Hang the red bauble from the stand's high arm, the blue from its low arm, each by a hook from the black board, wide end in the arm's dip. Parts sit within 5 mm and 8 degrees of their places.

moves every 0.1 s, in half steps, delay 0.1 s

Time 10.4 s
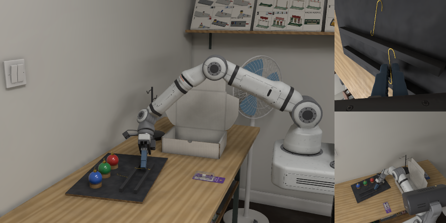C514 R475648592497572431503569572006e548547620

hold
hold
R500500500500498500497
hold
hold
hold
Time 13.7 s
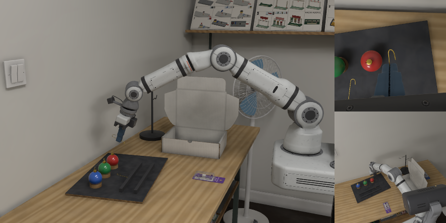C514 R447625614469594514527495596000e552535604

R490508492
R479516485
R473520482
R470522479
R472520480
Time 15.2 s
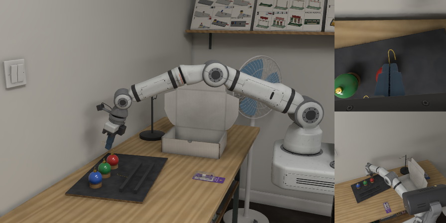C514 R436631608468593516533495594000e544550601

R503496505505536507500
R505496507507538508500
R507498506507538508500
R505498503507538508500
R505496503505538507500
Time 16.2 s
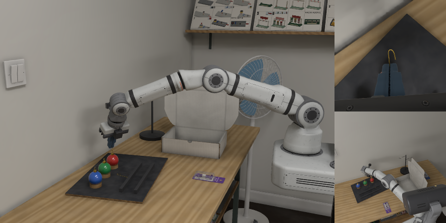C514 R439629610475587543583496556000e543554594

R504460499519512514500
R505454497523506515500
R502452498523502515500
R502454498524502513500
R502464498518502512500
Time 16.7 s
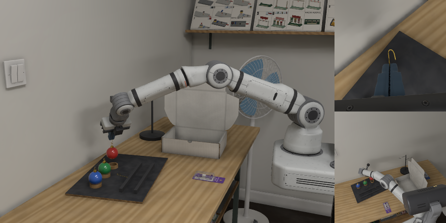C514 R440618610468573560587498548000e546548588

R502474498512502509500
R502486500507500504500
R500496500504500501500
hold
hold
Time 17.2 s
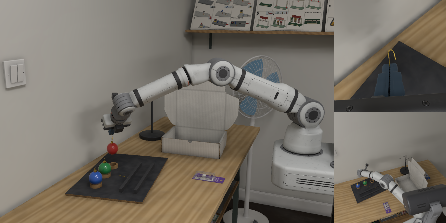C514 R440615609466568565588498548000e547546587

hold
hold
R506498511502500500500
R513494523505500503500
R525488546513500505500
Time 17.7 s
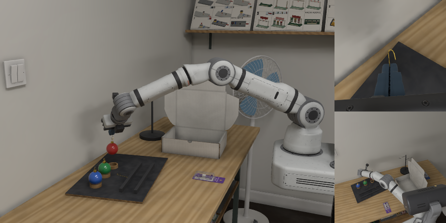C514 R440615611466567566588498548000e547546587

R535482563519500506500
R547480584523498509500
R555478594523498509500
R561476595523496509500
R561478595523494507500
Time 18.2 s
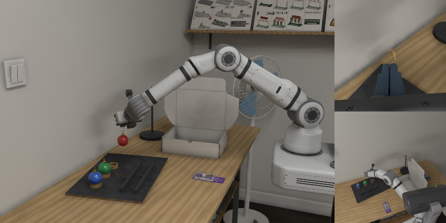C514 R452610631460551576587496549000e555531595

R562480593521494507500
R564482594519492506500
R564482592519492506500
R566482590517492506500
R564482590515490505500
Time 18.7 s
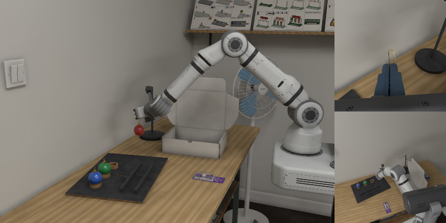C514 R467606652453537580584492553000e562522603

R564484590515490505500
R566484590515490507500
R565482588515490507500
R564480590515490507500
R561480589515490507500
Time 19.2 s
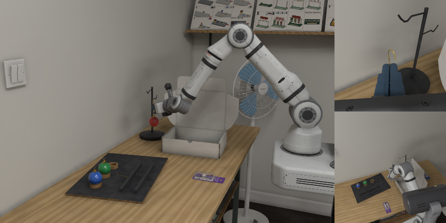C514 R483602675444524579579489560000e571514615

R556484582512490509500
R549484568510490508500
R536488549509494506500
R522492531505496503500
R509496514504498501500
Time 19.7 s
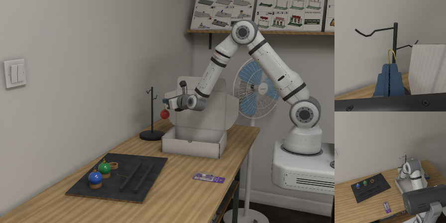C514 R495598692437513576575488565000e577511627

hold
hold
hold
hold
hold
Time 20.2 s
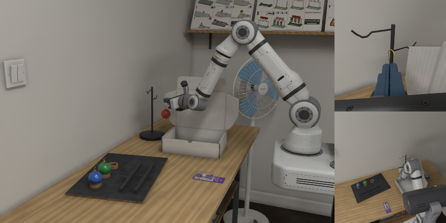C514 R495598693436512576575488565000e578511629

R500500500
R498500502
R489502504
R476504507
R457508511
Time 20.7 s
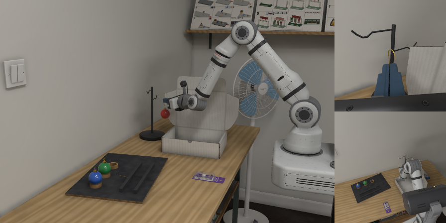C514 R494598693436512576575488565000e578512629

R442508514
R433510516500498500500
R435510517
R442508514
R448504511
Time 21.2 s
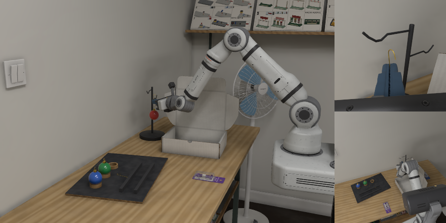C514 R479601697436512576575488565000e571519631

R455498509
R461496508
R472490506
R483484504
R491476502
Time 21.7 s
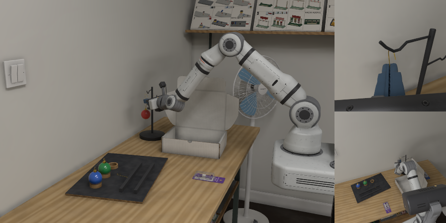C514 R469600699436513576575488565000e566524632

R498472500
R502478498
R506482499500502500500
R511490498500504500500
R515496495500506500500
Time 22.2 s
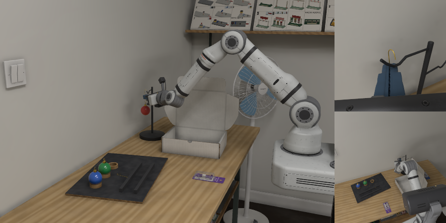C514 R470594699437512576575488565000e568521630

R517502496500508500500
R515506497500510500500
R510512500500516500500
R506516499500518500500
R502514498500514500500
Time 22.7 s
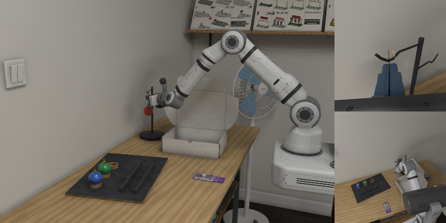C514 R473596699444512582581488558000e567521629

R500508500500508500500
hold
hold
hold
hold
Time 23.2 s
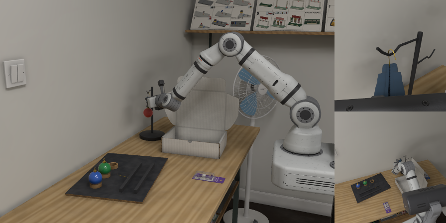C514 R473598699448513584584488553000e565523628

R502502498
R500504498500500500512
R500504498
hold
hold
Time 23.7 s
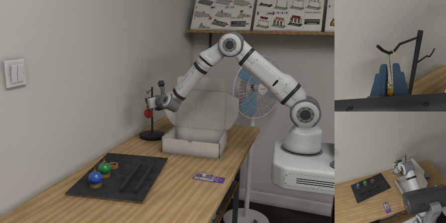C514 R473598698448513584584488553012e565524628

hold
R500500498
R503500497
R506498493
R507496487
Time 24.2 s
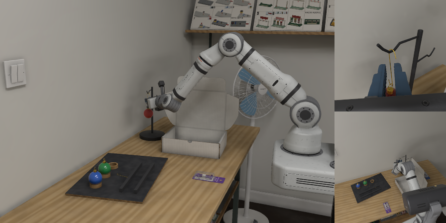C514 R473599698448513584584488554012e565523628

R506500475498500498500
R503504460495500493508
R494512443488500487500
R484518431481502482500
R475528419476500476500
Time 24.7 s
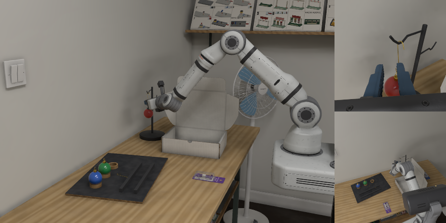C514 R473600687449522583583485554020e566521622

R470534410475498472500
R470536403473496472500
R473538400471496471500
R473538396471494473500
R475538396471492473500
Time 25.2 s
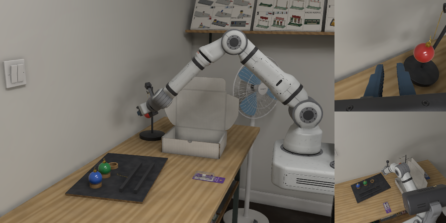C514 R466608665455549575578479560020e564520613

R475538396471492473500
R477540397471492473500
R475540398471492473500
R477540399471490473500
R475540400469490473500
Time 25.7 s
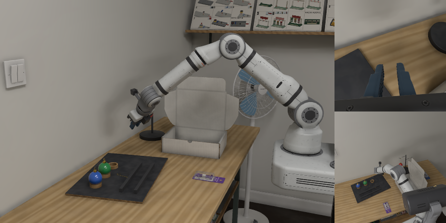C514 R460618639465574557568479570020e560524605

R474540402469492475500
R474540404469492475500
R475538407469492475500
R475536407468490477500
R475534407468490479500
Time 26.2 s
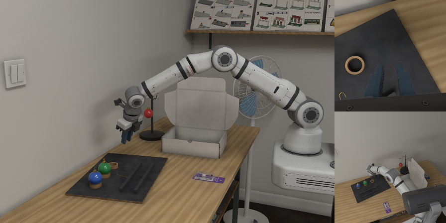C514 R453629613481593531558485580020e550538599

R479532407468490479500
R483528410470488479500
R486524421472490480500
R490518432475490482500
R494512452482494488500
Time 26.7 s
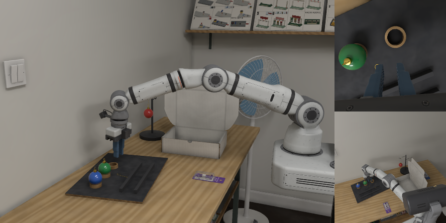C514 R449635594496600508549496587020e543554596

R499508469487496493500
R501502486
hold
R500498500500500500500
hold
R500500500
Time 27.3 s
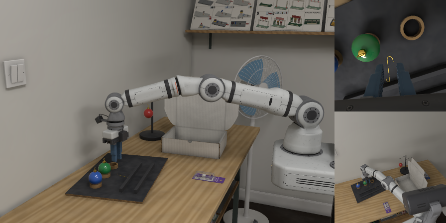C514 R448636588500600500547500588020e540563595

R502504498
R502512498
R507524497
R511540494
R512546492
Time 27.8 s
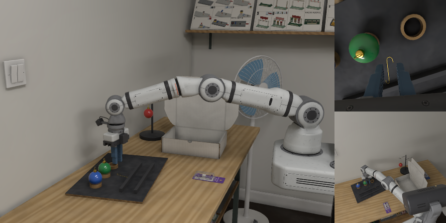C514 R449640588500600500547500588020e540563595

R510544494
R507536497
R504528499
R502518498
R500512500
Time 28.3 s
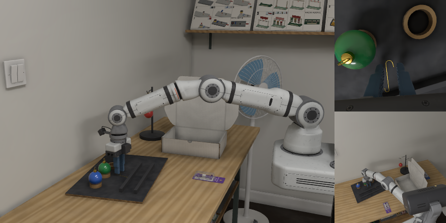C514 R451649586500600500547500588020e540564594

R500506500
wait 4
R500500500
R500502500
hold
R500502500
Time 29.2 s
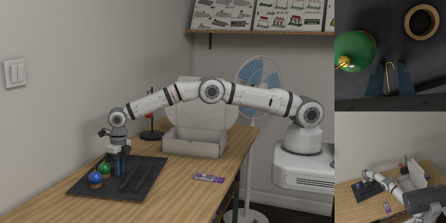C514 R451651586500600500547500588020e540565594

hold
R502502500
R502502500
R500502500
R500502500
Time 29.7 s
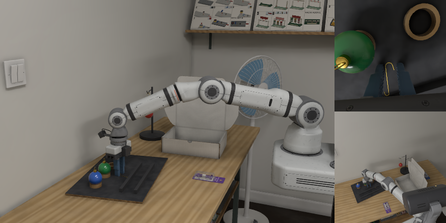C514 R451651586500600500547500588020e540565594

R500502500
R500500500
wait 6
R500502500
hold
hold
hold
R500504500
hold
R500506500
hold
hold
R500506500500500500497
hold
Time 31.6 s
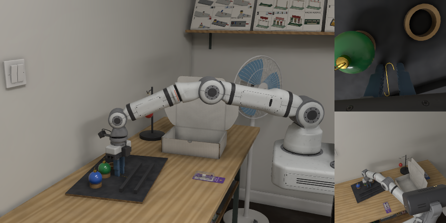C514 R451651586500600500547500588020e540565594

hold
R500506500500500498497
hold
R500506500500500500497
hold
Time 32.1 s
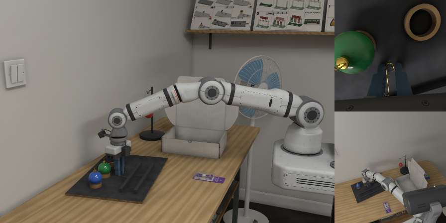C514 R451651586500600500547500589014e540566594

hold
hold
hold
hold
hold
R500504500
R500502500
hold
hold
hold
R500500500
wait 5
R500498500
hold
hold
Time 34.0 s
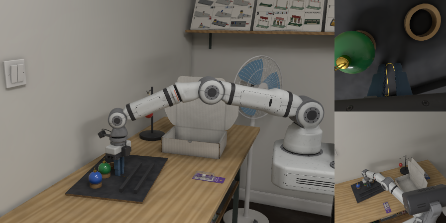C514 R451651586500600500547500589013e540565594

hold
R502500500500500500497
hold
hold
hold
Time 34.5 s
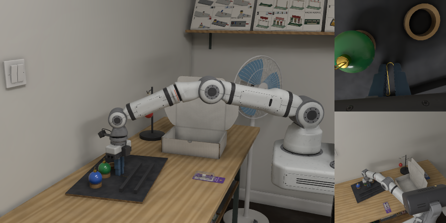C514 R451651586500600500547500588009e540565594

R500500500500500500497
hold
hold
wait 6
R499500504
R498502508
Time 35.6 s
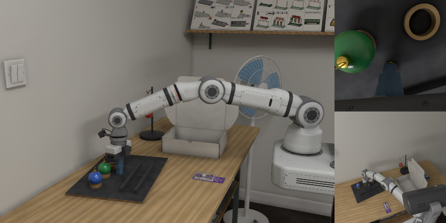C514 R451651587500600500547500589000e540565595

R497502514
R498504520
R496504526
R500504529
R502504529
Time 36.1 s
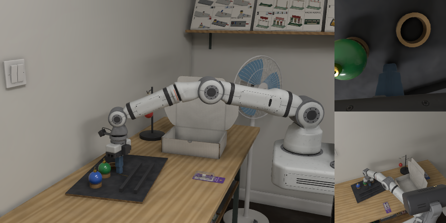C514 R450651591500600500547500589000e540566596

R504504528
R504504521
R503502515
hold
R501502504
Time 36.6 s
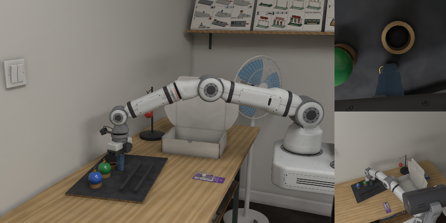C514 R451651596500600500547500589000e540564599

hold
hold
R500498500500500500508
R502496498
R506494491
R510492484
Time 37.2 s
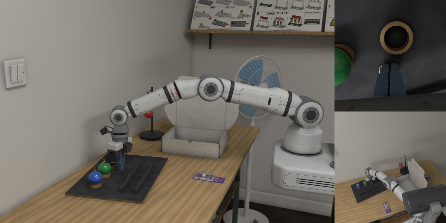C514 R452651596500600500547500589006e540563599

R511494476
R512498474500498500500
R511500476
R511500480
R506502489
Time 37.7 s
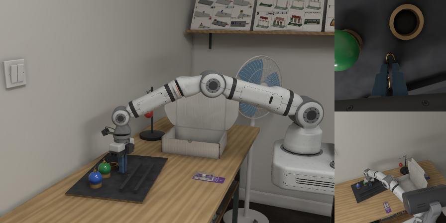C514 R454650590500600500546500589006e541559597

R503506495
R500506498
R500506500
hold
hold
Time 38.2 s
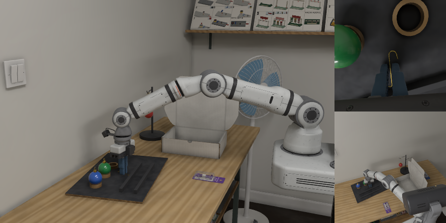C514 R455651589500600500546500589006e541559596

hold
R502502502
R503504507
R503504515500498500500
R505504526
R507504534500496498500
R510504537500494498500
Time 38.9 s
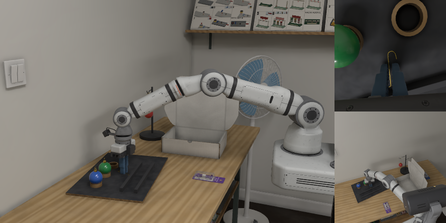C514 R455651592500600499545501589005e542558598

R511504543502492500500
R511502545502492500500
R511504545500494500500
R509504543500492498500
R511504543500492500500
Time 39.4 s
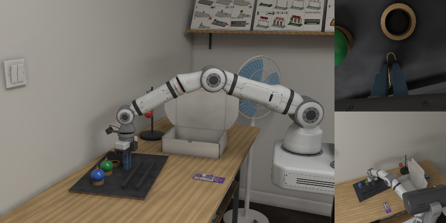C514 R457651601500600500540500592006e543555602

R509504543500490500500
R511502545500490500500
R511502545500490498500
R511502543500488498500
R511502543500488500500
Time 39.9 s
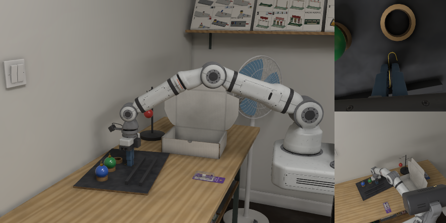C514 R460651611500600500532500595005e544552608

R511502543500488500500
R510502539502490500500
R514502532502492500500
R519500527500494500500
R526500514
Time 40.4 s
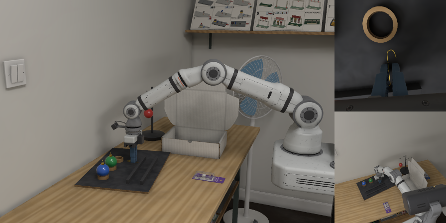C514 R463651622500600500522500597006e545549613

R526500504
R529502496
R530502494
R530502492
R528502492
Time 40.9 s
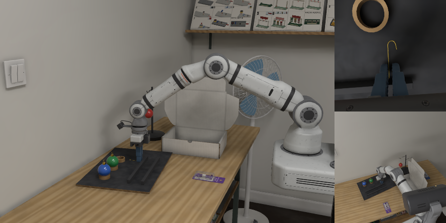C514 R469651623500600500521500598006e548544613

R524502493
R515502495
R509502498
hold
hold
